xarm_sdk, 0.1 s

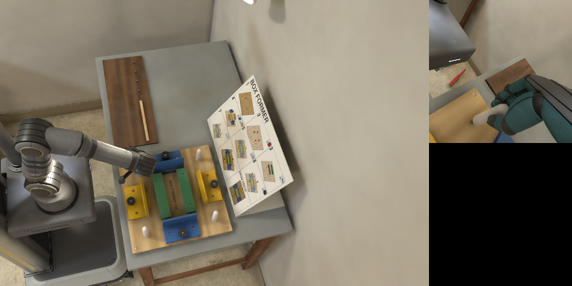R 337 30 93, 1 2 -100, -22 98 2, 11, tips 12 28 104, 20 50 105, 5 52 105. Base. Camera 354 -593 1375, 20 44 -88, 97 -24 9
arm.set_servo_cartesian([337.2, 30.5, 93.5, 179.1, 0.6, -167.3])
arm.set_gripper_position(114)
arm.move_thumb(12.0, 27.7, 103.7)
arm.move_index(19.6, 50.2, 104.6)
arm.move_middle(5.2, 52.0, 104.8)
base.move(0.0, 0.0, 0.0)

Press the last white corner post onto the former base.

arm.set_servo_cartesian([337.1, 30.0, 85.2, 178.7, 0.4, -167.3])
arm.set_gripper_position(0)
arm.move_thumb(12.2, 37.7, 100.5)
arm.move_index(18.8, 45.8, 103.1)
arm.move_middle(5.0, 45.1, 101.9)
base.move(0.2, 0.1, 0.0)
